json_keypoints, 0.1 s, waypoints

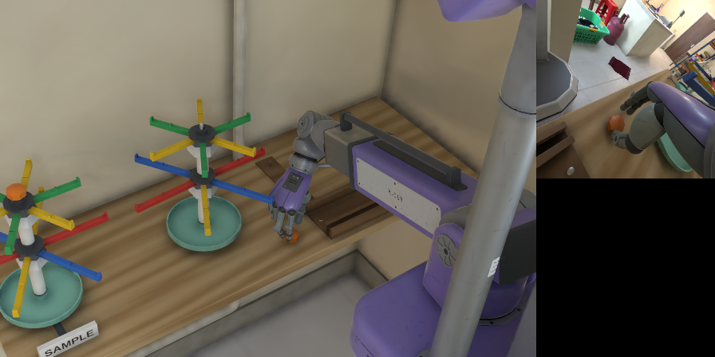R 527 27 41, 0 0 -100, -42 91 0, 40, tips 15 19 122, 23 75 123, 6 75 123, -8 32 78, -18 32 70. Base. Camera -457 808 1297, 61 -44 -66, -56 -83 3
{"arm": {"points": [527.4, 27.2, 161.2, 539.8, -0.1, 41.2, 514.2, 54.6, 41.3], "thumb": [15.1, 19.5, 121.6], "index": [23.4, 74.8, 123.3], "middle": [6.0, 75.1, 122.8], "ring": [-8.3, 31.6, 77.8], "little": [-18.3, 32.3, 70.2]}, "base": [0.0, 0.0, 0.000]}

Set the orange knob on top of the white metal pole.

{"arm": {"points": [528.0, 26.5, 146.6, 540.5, -1.0, 26.6, 514.6, 54.1, 26.7], "thumb": [15.3, 19.6, 121.6], "index": [24.3, 74.8, 123.3], "middle": [6.0, 75.1, 122.7], "ring": [-8.6, 31.2, 76.6], "little": [-17.9, 32.6, 70.4]}, "base": [0.2, 0.2, 0.000]}
